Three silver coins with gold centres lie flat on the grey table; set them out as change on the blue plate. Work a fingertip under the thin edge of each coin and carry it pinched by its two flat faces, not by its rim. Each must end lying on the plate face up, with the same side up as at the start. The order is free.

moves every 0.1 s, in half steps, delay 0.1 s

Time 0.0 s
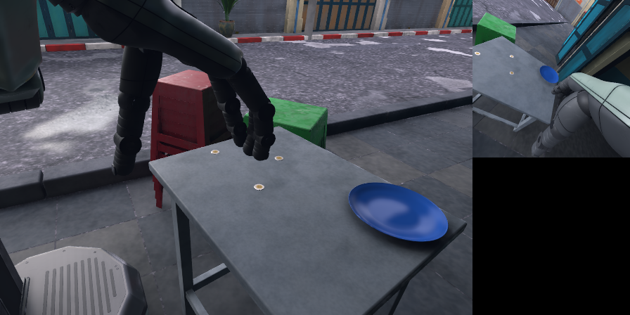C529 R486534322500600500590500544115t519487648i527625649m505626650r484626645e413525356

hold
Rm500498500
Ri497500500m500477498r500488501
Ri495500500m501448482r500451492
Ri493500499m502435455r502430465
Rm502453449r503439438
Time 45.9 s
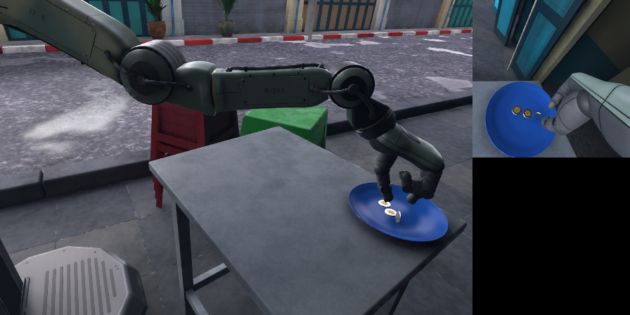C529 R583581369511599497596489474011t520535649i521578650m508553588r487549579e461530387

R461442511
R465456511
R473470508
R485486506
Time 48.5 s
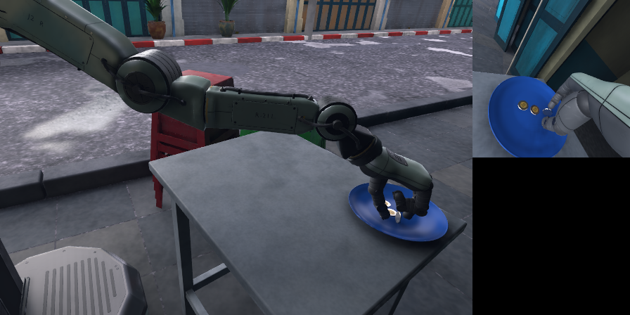C529 R585594369520598496595479477011t520535649i521578650m508553589r487549580e458536387

R492500503
R494500503
R492500501
R492496501
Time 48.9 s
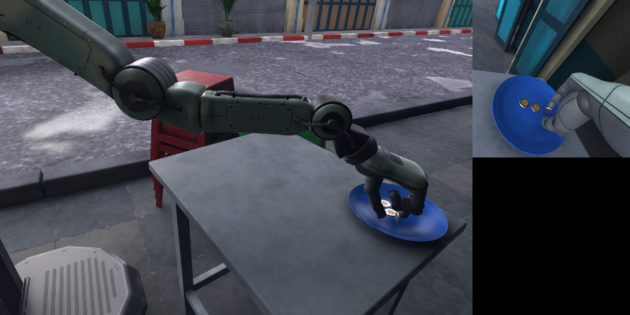C529 R583594370520598496595479477011t520535649i521578650m508553589r487549580e457538387

R490492501
R488486504
R488470504
R488452504
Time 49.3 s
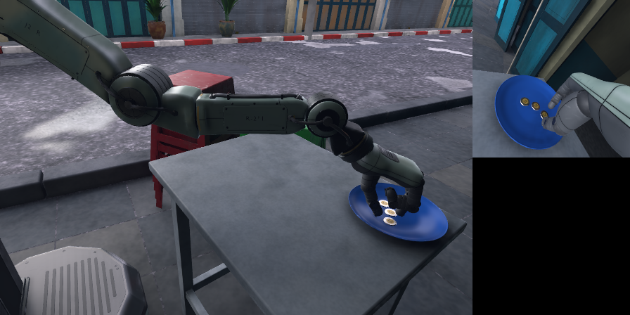C529 R580592370520598496595479477011t520535649i521578650m508553589r487549580e454542388

R480434505
R471426506
R463426509
R459436512
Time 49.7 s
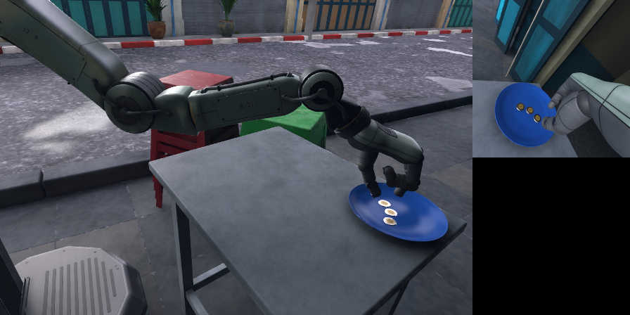C529 R575577371521598496595479477011t520535649i521578650m508553589r487549580e450547389

R467452509
R477470505
R488484504
hold
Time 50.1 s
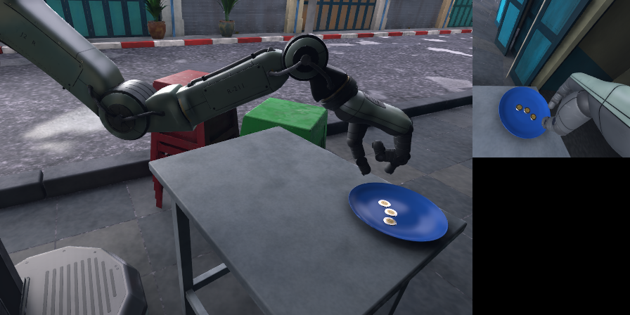C529 R569568373521598495595479477011t520535649i521578650m508553589r487549580e448549389

hold
hold
hold
hold
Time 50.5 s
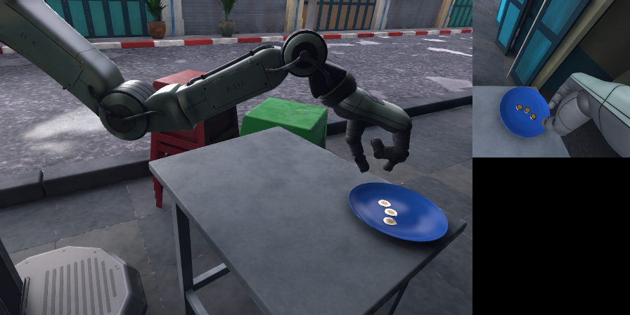C529 R569567373520598496595479477011t520535649i521578650m508553589r487549580e448549389

hold
hold
hold
hold
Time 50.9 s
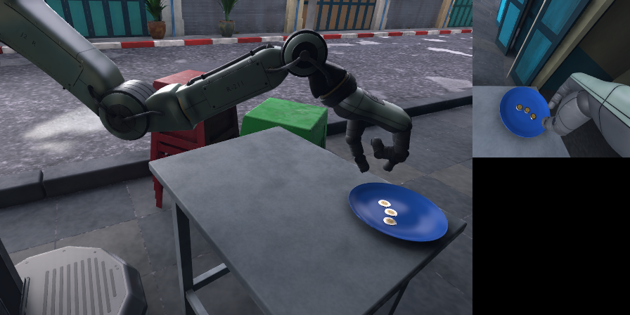C529 R569567373520598496595479477011t520535649i521578650m508553589r487549580e448549389

hold
hold
hold
hold
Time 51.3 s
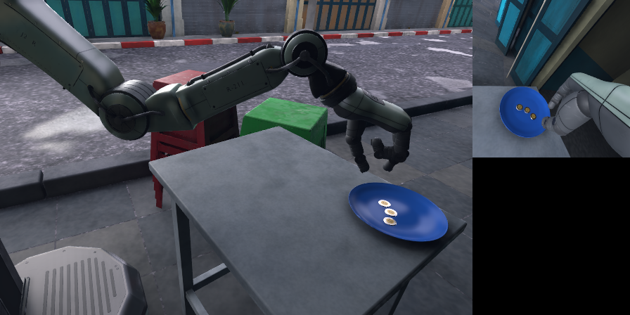C529 R569567373520598496595479477011t520535649i521578650m508553589r487549580e448549389

done
